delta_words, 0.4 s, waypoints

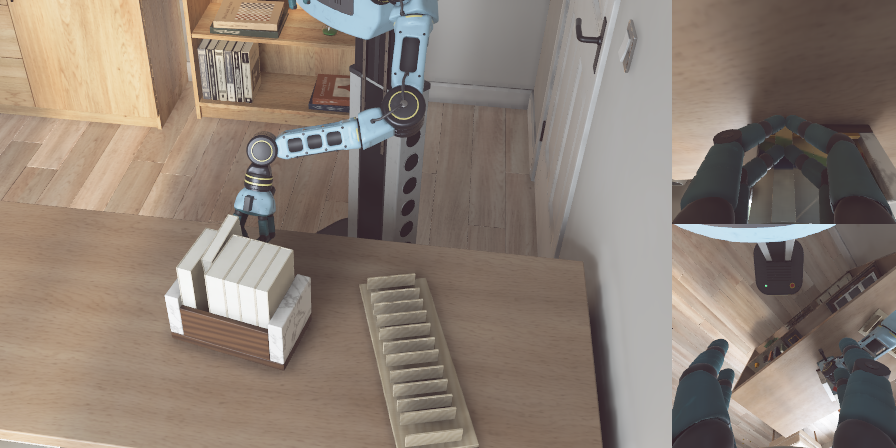R -117 793 1704, 0 100 0, 65 0 -76, 112, tips 19 -66 131, 19 66 131, -19 66 131, -19 -66 131. L -184 1219 1343, -15 89 -43, 94 0 -35, 0, tips 18 8 130, 19 -6 129, -19 -7 129, -19 8 129. Base. Camera 1299, 0 65 76, 100 0 0

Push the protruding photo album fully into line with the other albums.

R right 0 tipaway 0 L right 1 down 18 away 1 tipnear 1 open 4t500502502i500496502m500496502r500503502 B500500500
